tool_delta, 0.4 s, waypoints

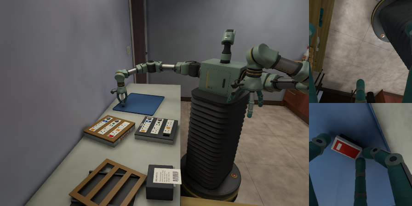R -286 623 1347, 0 100 0, -22 0 98, 39, tips 0 -59 147, 10 6 147, -10 6 146. L 427 363 717, 0 100 0, -70 0 72, 142, tips 0 82 147, 71 -41 147, -71 -41 147. Base. Camera 658, -1 43 90, 100 1 0

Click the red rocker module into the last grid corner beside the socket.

R500500503500500500493t500511500i495497496m506496496 L500500500500500500500 B500500500
